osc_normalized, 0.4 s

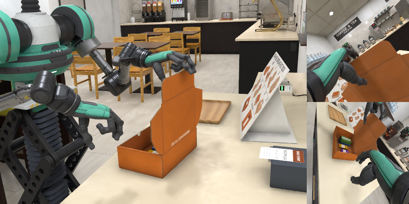R 448 -243 152, 9 15 -98, 57 80 17, 55, tips 15 12 124, 24 82 126, 6 82 125, -10 40 66, -22 39 59. L 579 6 268, 68 -9 -73, -73 9 -68, 85, tips 15 3 125, 24 -97 126, 7 -97 125, -10 -41 65, -21 -39 60. Base. Camera 943 -921 495, -43 86 -28, 90 43 -5

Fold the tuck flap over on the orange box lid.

[0.000, 0.000, 0.000, 0.000, 0.000, 0.000, -0.14, 0.000, 0.000, 0.000, 0.000, 0.000, 0.000, 0.000, 0.000, 0.000, 0.000, 0.000, 0.000, 0.000, 0.000, 0.000, -0.028, 0.001, -0.156, -0.044, -0.357, 0.004, -0.78, 0.000, 0.000, 0.000, 0.000, 0.000, 0.000, 0.000, 0.000, 0.000, 0.000, 0.000, 0.000, 0.000, 0.000, 0.000, 0.000, 0.000, 0.000]
